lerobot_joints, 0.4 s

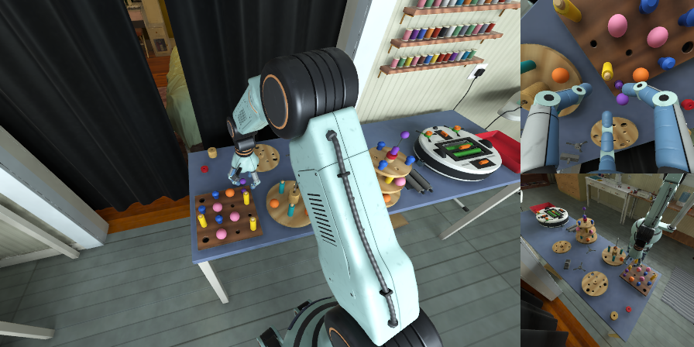R joints 5 32 96 0 44 -17, 509 -48 135, 0 -1 -100, 98 21 0, 49, tips 0 -33 147, 28 16 146, -28 16 146. Torso joints 277. Base. Camera 40 170 745, 58 -34 -74, -51 -86 0
{"j1.pos": 5.0, "j2.pos": 31.7, "j3.pos": 96.1, "j4.pos": 0.3, "j5.pos": 44.4, "j6.pos": -17.3, "grip.pos": 35, "thumb_x.pos": 0.0, "thumb_y.pos": -32.7, "thumb_z.pos": 146.7, "index_x.pos": 28.4, "index_y.pos": 16.5, "index_z.pos": 146.1, "middle_x.pos": -28.1, "middle_y.pos": 16.4, "middle_z.pos": 146.4, "t1.pos": 276.7, "forward.pos": 0.0, "left.pos": 0.0, "turn_left.pos": 0.0}

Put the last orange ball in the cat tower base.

{"j1.pos": 0.0, "j2.pos": 40.0, "j3.pos": 84.0, "j4.pos": -0.4, "j5.pos": 48.2, "j6.pos": 5.0, "grip.pos": 35, "thumb_x.pos": 0.0, "thumb_y.pos": -32.3, "thumb_z.pos": 146.7, "index_x.pos": 28.5, "index_y.pos": 16.6, "index_z.pos": 146.0, "middle_x.pos": -27.6, "middle_y.pos": 16.1, "middle_z.pos": 146.3, "t1.pos": 276.7, "forward.pos": 0.0, "left.pos": 0.0, "turn_left.pos": 0.0}
